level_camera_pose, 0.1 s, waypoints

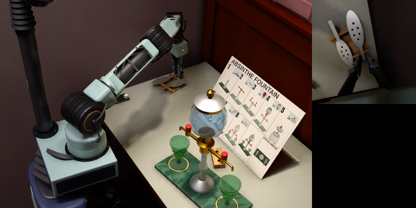R 105 1192 1688, 9 99 6, -50 0 86, 19. Base. Camera 1222, 0 63 77, 100 0 0
R526798672509599506450500586019 B500500500

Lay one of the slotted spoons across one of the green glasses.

R526798672509599506450500587000
